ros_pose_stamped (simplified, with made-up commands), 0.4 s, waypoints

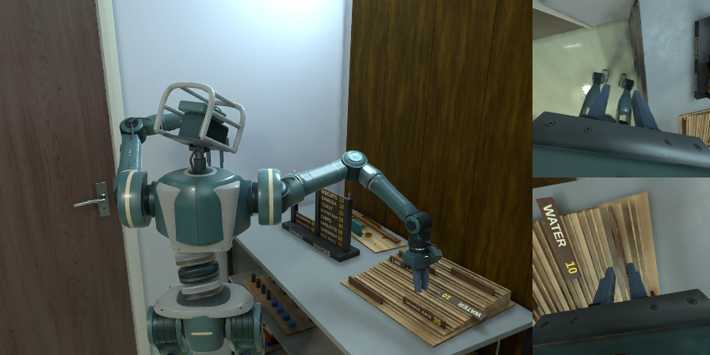R -73 -683 111, -15 -8 -99, -50 86 0, 21. L 416 -11 369, 0 0 -100, 0 -100 0, 36. Base. Camera -1359 -180 918, 95 -2 -32, -2 -100 -1
right_pose: {position: {x: -0.0734, y: -0.6830, z: 0.1111}, orientation: {x: 0.260, y: -0.962, z: 0.021, w: 0.083}}
right_gripper: {position: 0.0209}
left_pose: {position: {x: 0.4156, y: -0.0110, z: 0.3686}, orientation: {x: 1.000, y: -0.001, z: -0.001, w: 0.000}}
left_gripper: {position: 0.0361}
base: {forward: 0.0000, left: 0.0000, turn_left: 0.000}

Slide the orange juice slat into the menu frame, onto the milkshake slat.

right_pose: {position: {x: -0.0879, y: -0.6910, z: 0.0744}, orientation: {x: 0.272, y: -0.958, z: 0.024, w: 0.083}}
left_pose: {position: {x: 0.4156, y: -0.0108, z: 0.3688}, orientation: {x: 1.000, y: 0.000, z: -0.002, w: 0.000}}
base: {forward: -0.0005, left: -0.0003, turn_left: 0.000}
